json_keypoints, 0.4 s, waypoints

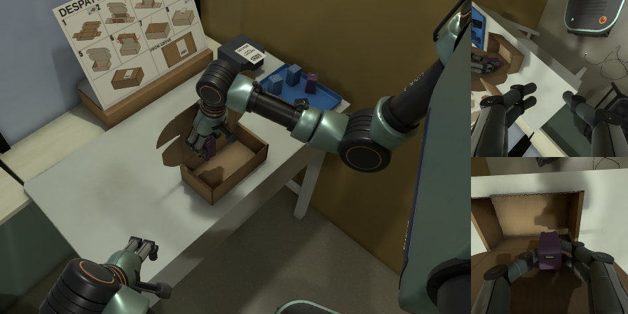R 524 -254 135, 16 -6 -98, 38 93 0, 26, tips 0 -21 145, 12 22 146, -12 22 146. L 475 124 230, 8 -48 -87, -13 86 -49, 40, tips 0 29 145, 12 -28 146, -12 -28 146. Base. Camera 238 318 926, 20 -57 -80, -93 -37 3
{"right": {"points": [504.2, -246.5, 252.7, 515.1, -275.4, 134.5, 532.3, -233.1, 134.6], "thumb": [0.0, -21.2, 144.7], "index": [11.5, 21.6, 145.9], "middle": [-11.5, 21.5, 145.8]}, "left": {"points": [465.4, 182.4, 334.5, 470.9, 150.0, 215.3, 478.4, 98.6, 244.5], "thumb": [0.0, 29.0, 145.1], "index": [11.5, -27.8, 146.4], "middle": [-11.5, -27.6, 146.2]}, "base": [0.0, 0.0, 0.000]}

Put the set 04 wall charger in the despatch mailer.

{"right": {"points": [504.2, -245.3, 181.6, 517.7, -267.3, 63.4, 529.2, -238.9, 63.4], "thumb": [0.0, -7.1, 139.6], "index": [11.5, 9.3, 142.2], "middle": [-11.5, 9.3, 142.1]}, "left": {"points": [465.4, 182.4, 334.5, 470.8, 149.9, 215.4, 478.4, 98.8, 244.5], "thumb": [0.0, 29.1, 145.1], "index": [11.5, -27.1, 146.3], "middle": [-11.5, -26.9, 146.2]}, "base": [0.1, 0.0, 0.000]}
